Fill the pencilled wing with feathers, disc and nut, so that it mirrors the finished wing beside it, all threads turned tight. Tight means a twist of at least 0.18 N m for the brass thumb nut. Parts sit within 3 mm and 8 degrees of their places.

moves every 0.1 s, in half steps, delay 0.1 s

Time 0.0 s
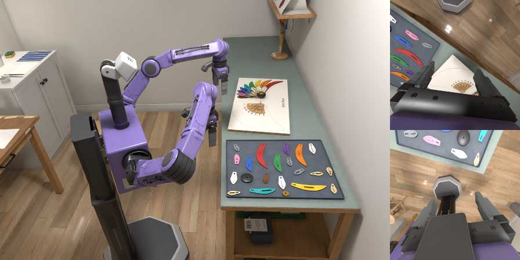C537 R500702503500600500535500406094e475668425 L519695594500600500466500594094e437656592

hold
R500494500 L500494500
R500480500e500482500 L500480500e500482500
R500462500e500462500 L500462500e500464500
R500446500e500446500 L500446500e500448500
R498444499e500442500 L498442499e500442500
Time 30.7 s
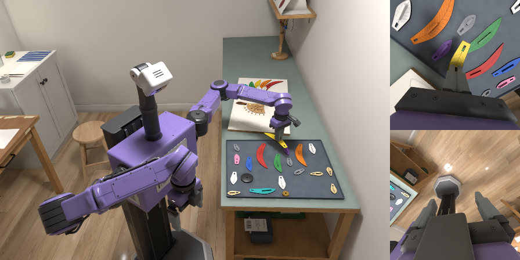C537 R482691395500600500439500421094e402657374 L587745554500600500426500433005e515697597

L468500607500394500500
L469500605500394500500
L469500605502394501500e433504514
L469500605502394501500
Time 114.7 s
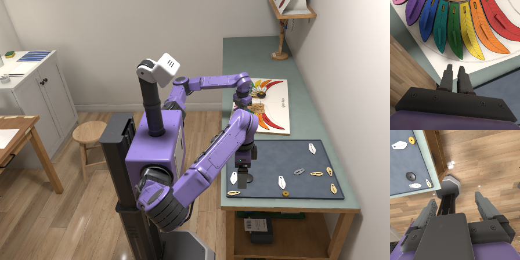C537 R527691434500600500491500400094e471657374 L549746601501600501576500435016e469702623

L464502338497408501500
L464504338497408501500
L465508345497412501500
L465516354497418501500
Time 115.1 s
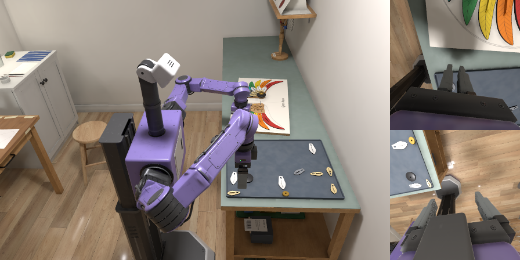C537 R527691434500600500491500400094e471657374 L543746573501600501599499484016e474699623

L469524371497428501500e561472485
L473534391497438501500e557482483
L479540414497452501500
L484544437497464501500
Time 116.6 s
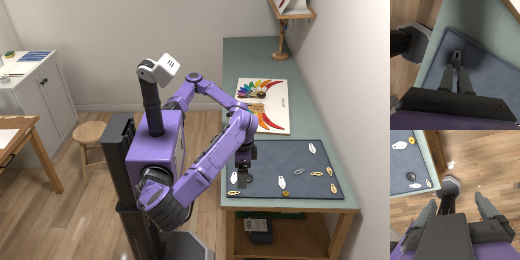C537 R527691434500600500491500400094e471657374 L538756553500600500597500523016e486695619

L501526498
L500524500
L500520500
L498518499
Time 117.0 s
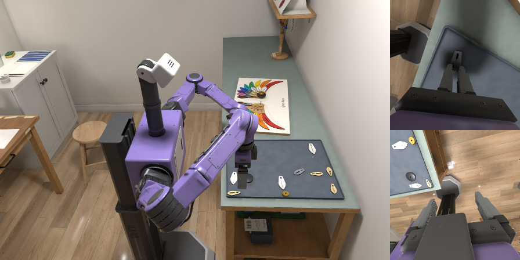C537 R527691434500600500491500400094e471657374 L538760553500600500597500523016e486696619

L498514499
hold
hold
hold
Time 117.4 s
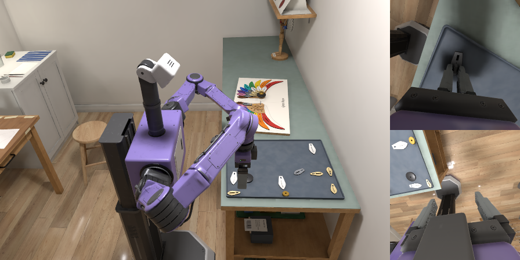C537 R527691434500600500491500400094e471657374 L538762553500600500597500523016e487696619

L500504500500500500485
hold
hold
hold
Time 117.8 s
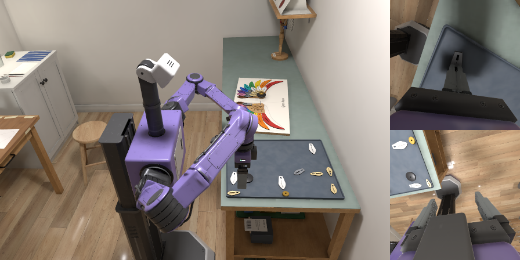C537 R527691434500600500491500400094e471657374 L538762553500600500597500523005e487696619

L500500500
L500480500
L502456505500502500500
L507426530500514500500
L513412564500532500500
L522418604500552500500
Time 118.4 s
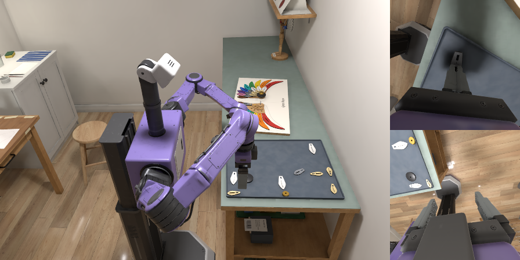C537 R527691434500600500491500400094e471657374 L539755555501600500598499519005e483696620

L530438635502568501500
L535464655502578501500
L537482665502584501500
L537494670502586501500
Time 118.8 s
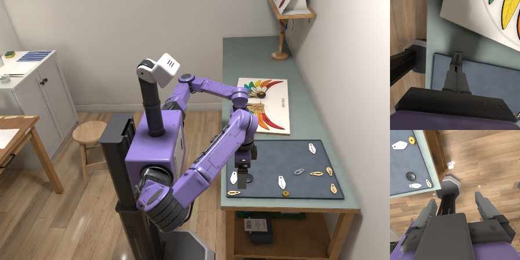C537 R527691434500600500491500400094e471657374 L544745575501600499599499484005e473699623

L537498671502588501500
L537500671502588501500
L536502673502588501500
L537502674503588499500
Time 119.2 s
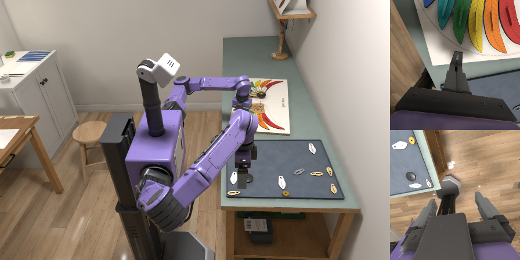C537 R527691434500600500491500400094e471657374 L550745601500600499581500442005e470702623

L538502672503586499500
L536506667503584499500
L534512659503580499500
L531520642503572499500
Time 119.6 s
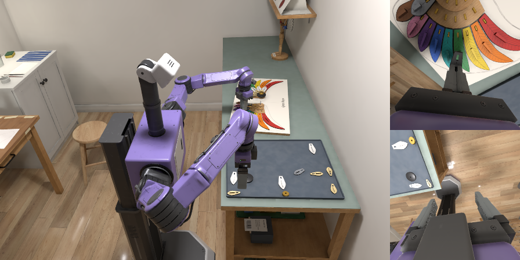C537 R527691434500600500491500400094e471657374 L556745627499600499547499412005e474699623

L526528624503562499500
L520538596503548499500
L515544570503536499500
L508544542
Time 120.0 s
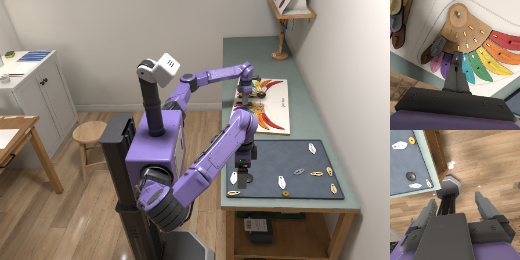C537 R527691434500600500491500400094e471657374 L560750646499600499515500401005e480697621

L506536521501512498500
L502524510
L501512503
hold
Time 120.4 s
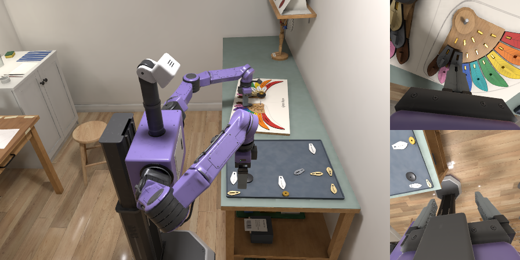C537 R527691434500600500491500400094e471657374 L561755649500600500510500400005e482697621

hold
hold
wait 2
L500504500
L498508499500502500500
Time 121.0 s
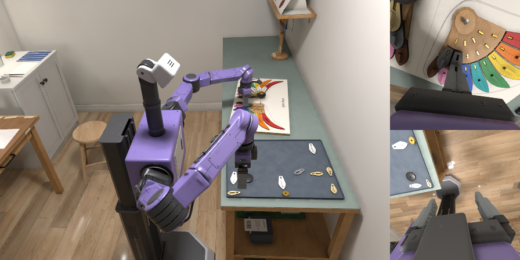C537 R527691434500600500491500400094e471657374 L561755649500600500510500400005e482697621

L498512499
L500512500
hold
L500504500
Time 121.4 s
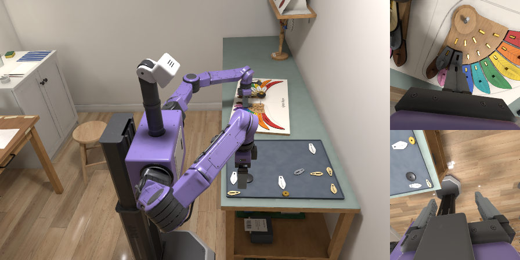C537 R527691434500600500491500400094e471657374 L561757649500600500509500400005e482697621

hold
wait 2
L500500500500500500511
hold
hold
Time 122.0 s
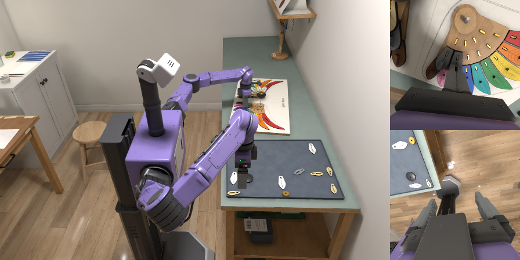C537 R527691434500600500491500400094e471657374 L561757649500600500509500400016e482697621

hold
L500486500
L500466500
L505448480500498500500
L516438443500496500500
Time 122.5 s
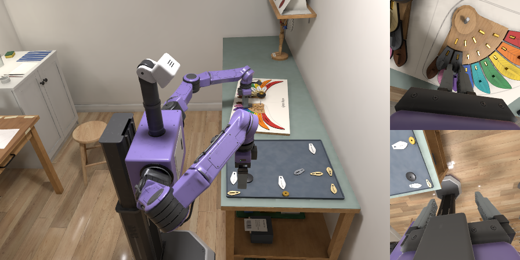C537 R527691434500600500491500400094e471657374 L561755649500600500509500400016e481697621

L528444402500492500500
L538458372500490500500
L543474352500488500500
L545488344500486500500e531494491
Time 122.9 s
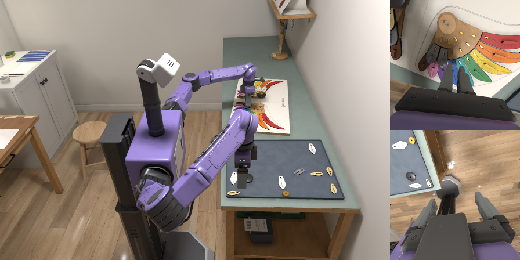C537 R527691434500600500491500400094e471657374 L565747635500600500513500401016e482695620

L547494340500486500500
L545500339500486500500
L546500338500486500500
L547500336498488499500
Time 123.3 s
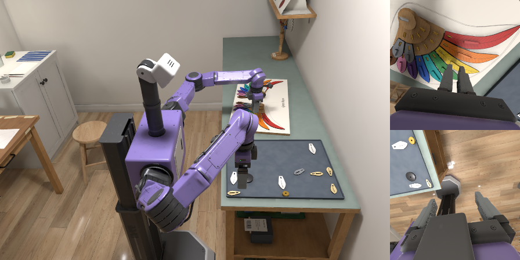C537 R527691434500600500491500400094e471657374 L572746610500600501520501402016e489693617

L547500336497488501500
L548500339497486501500
L548500339498486499500
L548500339498486499500
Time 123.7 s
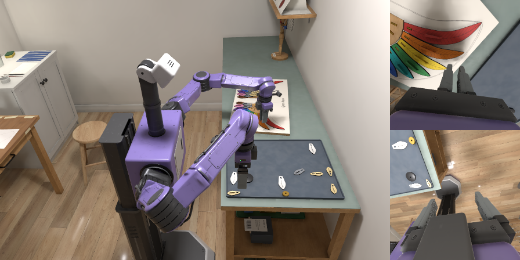C537 R527691434500600500491500400094e471657374 L580746582500600500528500404016e501691610

L548500339500486500500
L546500338500486500500
L546500338500486500500
L546500338498488499500
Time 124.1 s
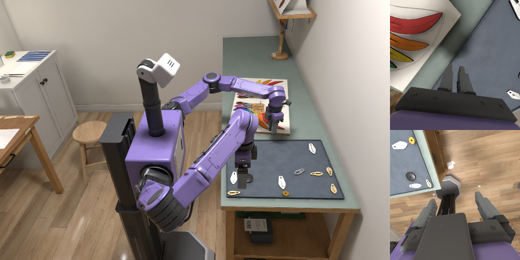C537 R527691434500600500491500400094e471657374 L587746560500600501535501406016e515689598

L548500339498488499500
L548500339498488499500e572510379
L546504342499486497500
L543510348499486497500
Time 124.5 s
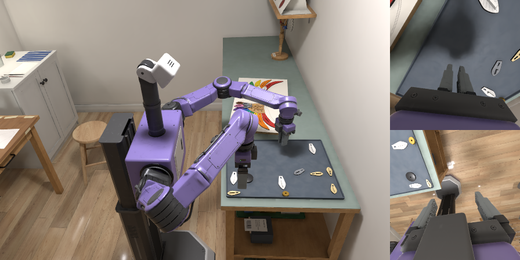C537 R527691434500600500491500400094e471657374 L594746535499600500541501409016e526689580

L541518362499488497500
L536526380500490500500
L529534403500492500500
L522542428
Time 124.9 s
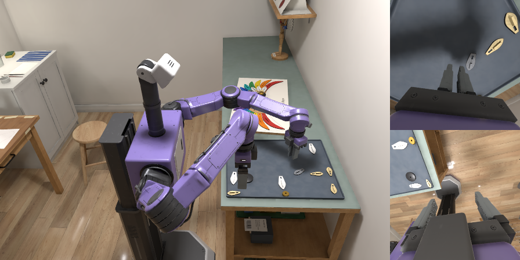C537 R527691434500600500491500400094e471657374 L600749514499600500547501412016e532692560

L515542452499496497500
L508538475
L505528489
hold
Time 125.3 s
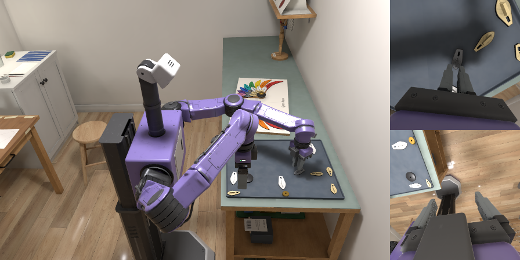C537 R527691434500600500491500400094e471657374 L602755506500600500549500413016e533696553

hold
hold
hold
hold
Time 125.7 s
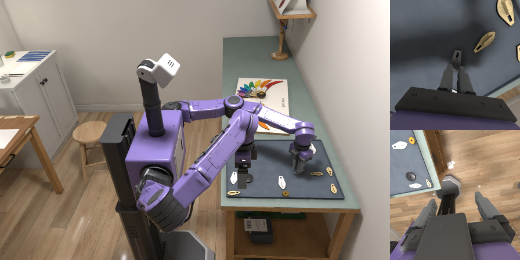C537 R527691434500600500491500400094e471657374 L602756506500600500549500413016e533696553

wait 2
L500510500
L498520499
L498526499
L500524500
L500520500
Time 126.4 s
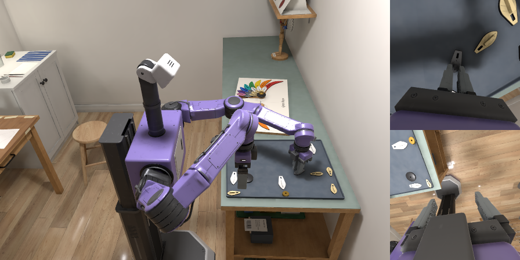C537 R527691434500600500491500400094e471657374 L602759505500600500549500413016e533698553

L500518500
L500514500
hold
hold
